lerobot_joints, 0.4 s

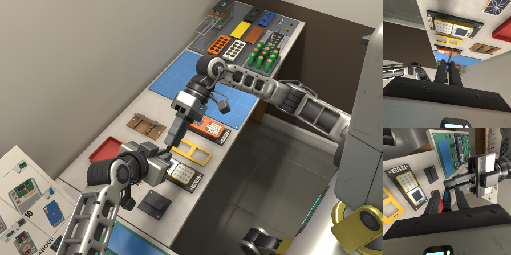R joints 64 26 -46 93 -78 78 -130, 452 14 165, -11 81 -57, -7 57 82, 35. L joints 97 50 -94 107 122 -47 -36, 448 49 147, 9 -75 -65, 99 13 0, 10. Torso joints 304. Base. Camera 160 307 759, 38 -48 -79, -76 -65 3
{"right_j1.pos": 63.6, "right_j2.pos": 26.2, "right_j3.pos": -46.2, "right_j4.pos": 93.3, "right_j5.pos": -77.8, "right_j6.pos": 78.4, "right_j7.pos": -129.6, "right_grip.pos": 32, "left_j1.pos": 96.8, "left_j2.pos": 49.9, "left_j3.pos": -93.9, "left_j4.pos": 107.1, "left_j5.pos": 121.7, "left_j6.pos": -46.8, "left_j7.pos": -36.5, "left_grip.pos": 9, "t1.pos": 304.1, "forward.pos": 0.0, "left.pos": 0.0, "turn_left.pos": 0.0}

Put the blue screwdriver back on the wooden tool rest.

{"right_j1.pos": 66.4, "right_j2.pos": 31.0, "right_j3.pos": -42.1, "right_j4.pos": 91.8, "right_j5.pos": -72.2, "right_j6.pos": 84.3, "right_j7.pos": -131.3, "right_grip.pos": 32, "left_j1.pos": 96.8, "left_j2.pos": 49.9, "left_j3.pos": -93.9, "left_j4.pos": 107.1, "left_j5.pos": 121.7, "left_j6.pos": -46.8, "left_j7.pos": -36.5, "left_grip.pos": 0, "t1.pos": 304.1, "forward.pos": -0.1, "left.pos": 0.0, "turn_left.pos": 0.0}
